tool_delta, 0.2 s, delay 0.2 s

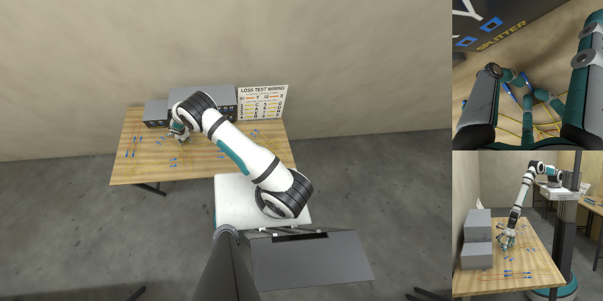R -291 935 536, -8 95 30, 26 31 -92, 24, tips 0 -20 133, 112 -36 130, 12 16 133, -12 16 133, -112 -36 130. Base. Camera 950, 0 91 41, 100 0 0

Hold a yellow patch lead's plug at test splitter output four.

R500507512500500500501t500500500i501500498m500500500r500500500l499500498
